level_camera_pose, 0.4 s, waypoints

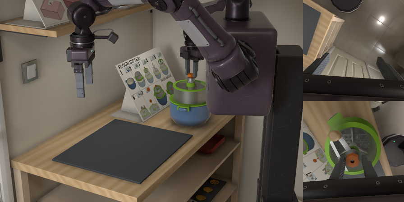R 182 688 2213, 0 100 0, 65 0 -76, 37. L -194 462 1363, 0 100 0, -7 0 -100, 110. Base. Camera 927, 0 35 94, 100 0 0
R545672803500600500565500424037 L452615591500600500493500400110 B500500500

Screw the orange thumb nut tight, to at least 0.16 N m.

R545672804500600500600500502037 L451616591500600500493500400110
